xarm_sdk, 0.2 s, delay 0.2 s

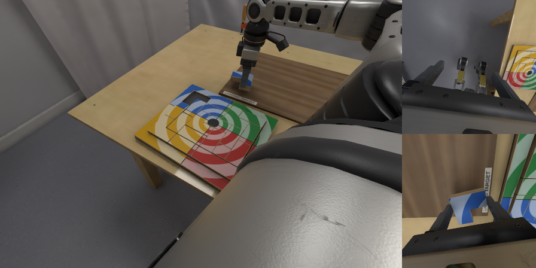R 360 -558 825, 0 0 -100, -42 91 0, 78. L 388 112 1068, 0 0 -100, 0 -100 0, 110. Base. Head -46 52. Camera 92 -54 1188, 43 -45 -78, -72 -70 0
right.set_servo_cartesian([360.2, -558.2, 825.3, -179.8, 0.1, -155.1])
right.set_gripper_position(604)
left.set_servo_cartesian([387.7, 111.5, 1067.9, 180.0, 0.0, 0.1])
left.set_gripper_position(850)
base.move(0.0, 0.0, 0.0)
head.move(-45.7, 51.6)

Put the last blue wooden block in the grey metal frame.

right.set_servo_cartesian([394.3, -487.6, 844.6, -179.9, 0.1, -121.8])
right.set_gripper_position(527)
left.set_servo_cartesian([387.9, 111.6, 1067.8, 180.0, 0.0, 0.1])
head.move(-45.6, 51.5)
